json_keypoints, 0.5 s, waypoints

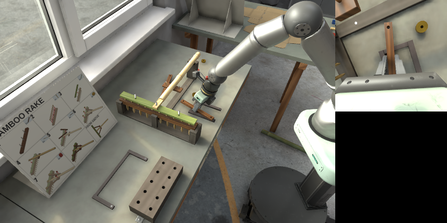R 538 -210 22, 27 -14 -95, -73 -67 -11, 18. Camera 743 625 878, -6 -69 -72, -100 8 0
{"arm": {"points": [505.7, -193.4, 136.4, 552.3, -196.8, 24.2, 524.1, -222.6, 19.9]}}

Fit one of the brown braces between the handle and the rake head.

{"arm": {"points": [499.1, -189.1, 150.3, 539.6, -198.8, 37.4, 525.0, -212.3, 35.0]}}
